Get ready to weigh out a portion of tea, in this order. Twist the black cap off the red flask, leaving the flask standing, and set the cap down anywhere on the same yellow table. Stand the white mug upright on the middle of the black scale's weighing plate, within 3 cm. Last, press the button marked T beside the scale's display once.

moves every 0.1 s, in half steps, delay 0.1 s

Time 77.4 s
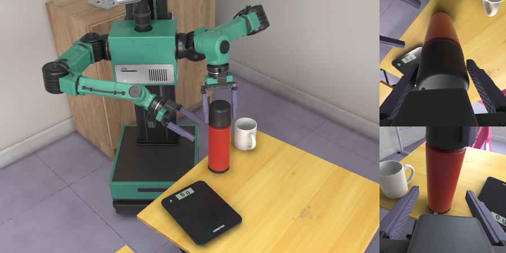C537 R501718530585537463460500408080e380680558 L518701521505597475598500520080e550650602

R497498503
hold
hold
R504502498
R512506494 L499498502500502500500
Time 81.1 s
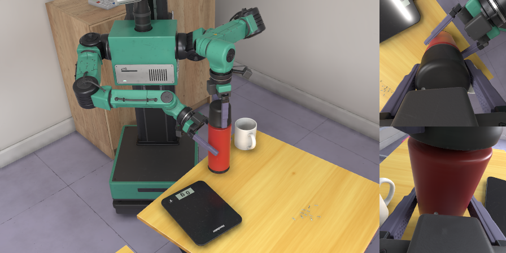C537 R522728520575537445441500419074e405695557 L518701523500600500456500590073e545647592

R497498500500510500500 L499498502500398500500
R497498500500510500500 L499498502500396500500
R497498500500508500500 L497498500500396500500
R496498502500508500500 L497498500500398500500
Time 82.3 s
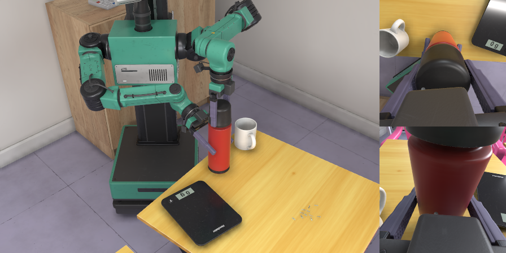C537 R521728519563537431426500433074e411698559 L518701523500600500467500406073e541642594

R496498502500510500500e515474497 L499498502500396500500
R494498501500510500500e514480498 L499498502500396500500e498500499
R494498501500508500500e513484500 L499498502500398500500
R497498500500508500500e514486501 L499498502500402500500
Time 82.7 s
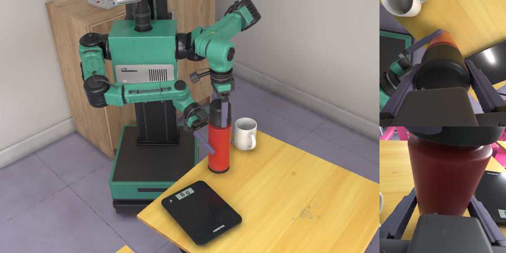C537 R521728519558537428422500437074e414693558 L518700523500600500543500410073e540641594

R496498502500508500500e512492502 L499498502500418500500
R497498500500506500500e509496502 L499498502500442500500
L499494502500470500500
L499490502500490500500
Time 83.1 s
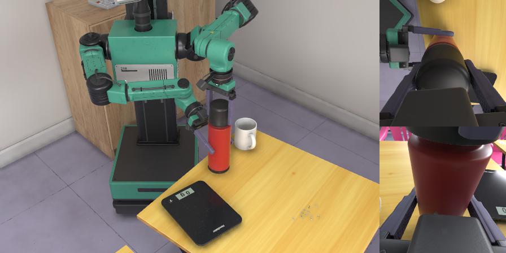C537 R521728519555537425419500441074e416692559 L518700523500600500578500438073e538638594

L499486502
L499486502
L499490502
hold
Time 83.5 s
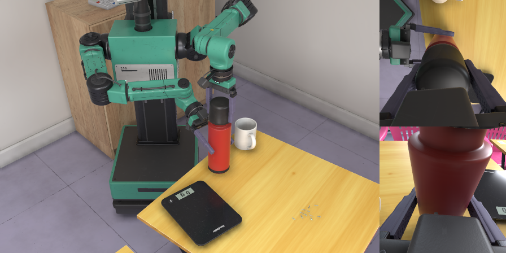C537 R521728519555537425419500441074e416692559 L518698523500600500579500439073e537637595

hold
hold
L496486502
L496472502
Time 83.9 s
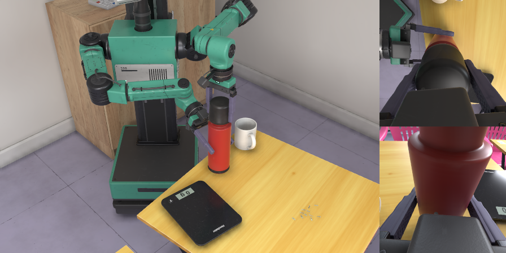C537 R521728519555537425419500441074e416692559 L518697523500600500579500438073e537637595

R499498502500496500500 L499452502e497500497
R499498502500490500500 L502438504e495500496
R500498503500482500500 L514440508500504500500
R503498505500476500500 L530450514500512500500
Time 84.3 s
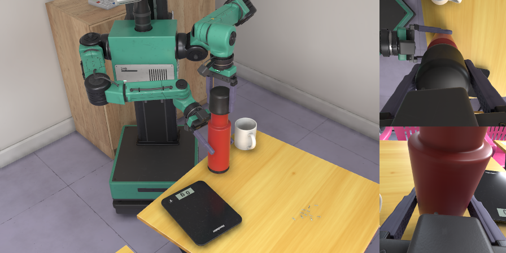C537 R521728519561537430424500435074e413692558 L519685523500600500578500437073e536637595

R505500507500472500500 L558468524500522500500
R505500507502470501500 L582486532500530497500e533516529
R502500507502470501500 L595496538500532497500
R501500508500468500500 L597500539501534498500
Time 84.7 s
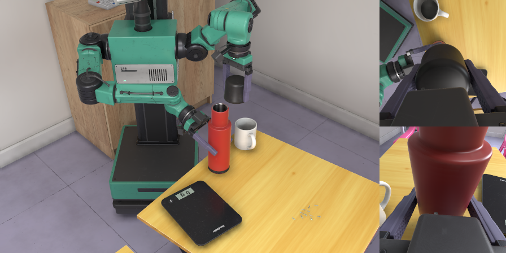C537 R522728520575538445441500420074e406688556 L535681529500600499564500423073e543640601

R501500508500470500500 L592512535501536498500
R501500506500474500500 L580528531501536498500e532536523
R500500503500482500500 L562554524501534498500
R500498503500488500510 L548578520500534497500
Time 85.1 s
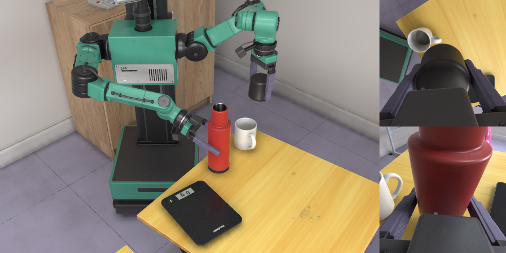C537 R522728521584537461458500409074e404681556 L553688536499600500541500409073e552650607

R500498500 L540594517500536497500e537566522
L537598514501536498500e528560520
L534598515501536498500e519548521
L533600516498536499500e514538521
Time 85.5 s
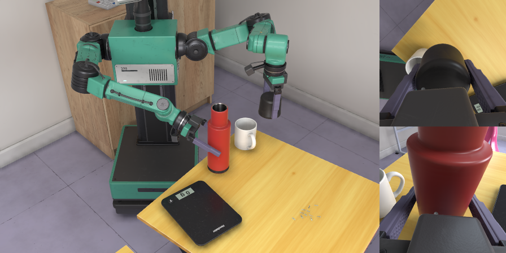C537 R522728521585537463460500408080e405678556 L562710539500600500515500401073e558663612

L533600516498536499500e507520521
R497496503 L535600518501536498500
R489494507 L535598518501534498500
R478490511 L533594516498532499500
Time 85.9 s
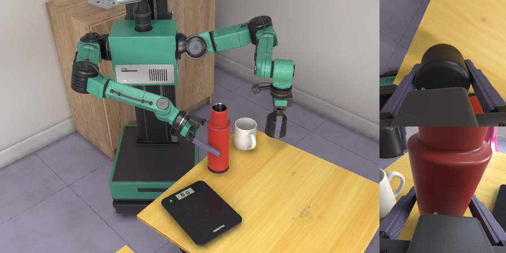C537 R521727521585537463460500408080e404679556 L570732542499600500487500401073e559667616

R461482517 L526582513498526499500
R447476524 L517566508500516497500
R436474528 L507548503500508497500
R431476529500500503500 L502534501
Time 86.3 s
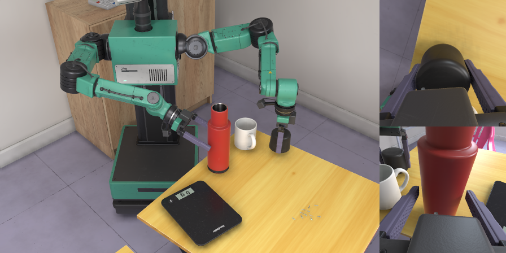C537 R511723526585537463460500409080e391678556 L574748543500600500473500404073e560669615

R423484528502502504500 L499518502
R418494529503504505500 L497508503500498500510
R413498525504506508500
R413502525505506509500 L499500502
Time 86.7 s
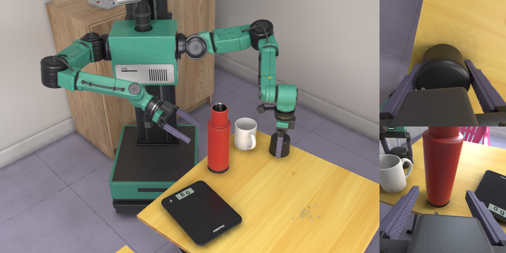C537 R493721531582541461457500410080e375674561 L574751544500600500474500403080e560670614

R416506525505506509500
R423504523504506508500
R441502516502506507500
R463502511
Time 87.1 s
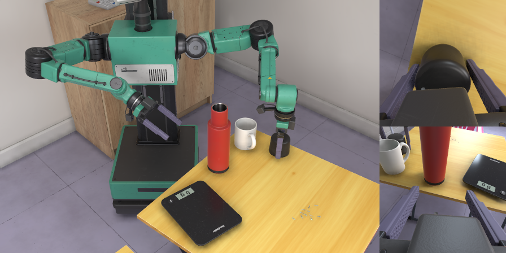C537 R477722536578547458452500412080e362670569 L574751544500600500474500403080e560671614

R482502506
R493502502502500501500
hold
hold
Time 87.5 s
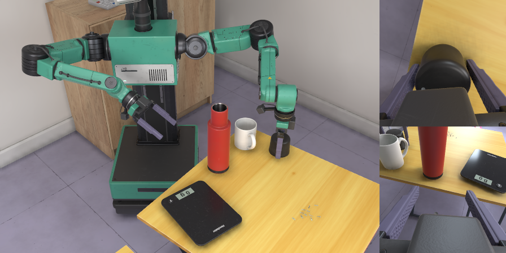C537 R475722536577548458452500412080e361669570 L574751544500600500474500403080e560671614

L499484502
L499468502
L499446502
L499428502
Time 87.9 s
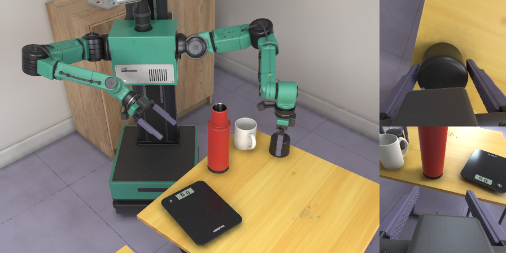C537 R475722536577548458452500412080e361669570 L574745543500600500474500403080e560668615

L494418501500504500500
L490414500498508499500
L480412497496516499500
L469412491496524499500
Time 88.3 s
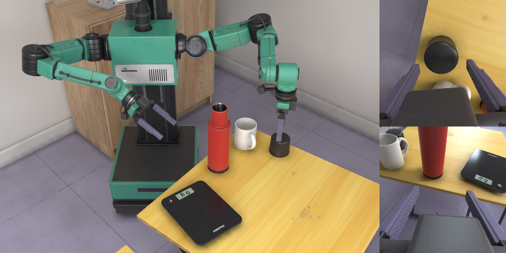C537 R475722536577548458452500412080e361669570 L572726543501600498467498406080e559664618

L460412489494530498500
R499498502 L459412487493534497500
L456412488493536497500e500500490
L456414488494536498500e498494483
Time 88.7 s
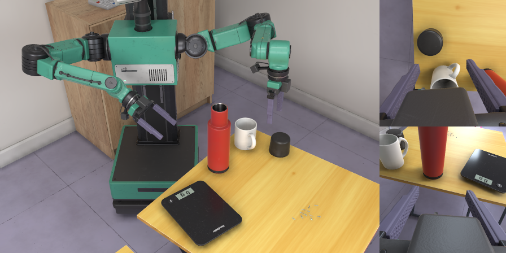C537 R475722536577548458452500412080e361669570 L563707540502600492445495417080e559664617

L458414489493534497500e493476484
L456416488494534495500
L452422487494534495500
L444436483492534494500
